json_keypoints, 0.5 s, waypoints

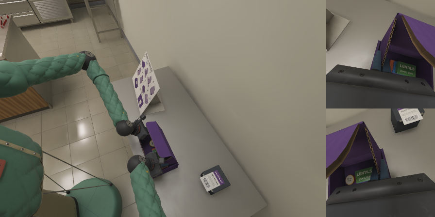R 664 -110 939, 69 -4 -72, -8 -100 -2, 2. L 667 111 938, 70 3 -72, 6 -100 2, 2. Base. Camera 529 -333 1814, 25 53 -81, 91 -41 2
{"right": {"points": [580.8, -105.0, 1025.5, 664.4, -98.8, 939.0, 662.6, -121.0, 938.5]}, "left": {"points": [583.3, 108.1, 1024.3, 667.5, 100.1, 938.5, 666.2, 122.3, 938.1]}, "base": [0.0, 0.0, 0.000]}

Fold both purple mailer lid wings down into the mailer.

{"right": {"points": [537.0, -107.1, 959.5, 646.1, -100.7, 909.0, 645.2, -120.7, 908.5]}, "left": {"points": [539.3, 112.2, 957.2, 648.2, 103.0, 906.5, 647.8, 123.1, 906.0]}, "base": [-0.1, 0.0, 0.000]}
